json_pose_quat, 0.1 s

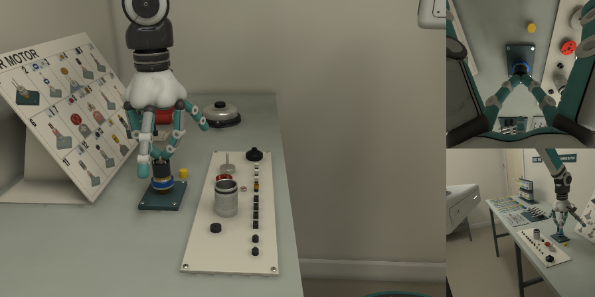R 550 370 941, 0 0 -100, -85 53 1, 150, tips 0 -123 125, 110 -36 130, 5 7 147, -69 95 129, -7 -2 146. Camera 161 889 1212, 42 -82 -39, -90 -44 -3
{"arm": {"position": [0.550, 0.370, 0.941], "rotation": [0.000, 0.484, -0.875, -0.003], "gripper": 0.150, "thumb": [0.000, -0.123, 0.125], "index": [0.110, -0.036, 0.130], "middle": [0.005, 0.007, 0.147], "ring": [-0.069, 0.095, 0.129], "little": [-0.007, -0.002, 0.146]}}

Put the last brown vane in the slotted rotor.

{"arm": {"gripper": 0.151, "thumb": [0.000, -0.123, 0.124], "index": [0.112, -0.036, 0.129], "middle": [0.006, 0.009, 0.147], "ring": [-0.069, 0.095, 0.130], "little": [-0.009, -0.003, 0.146]}}
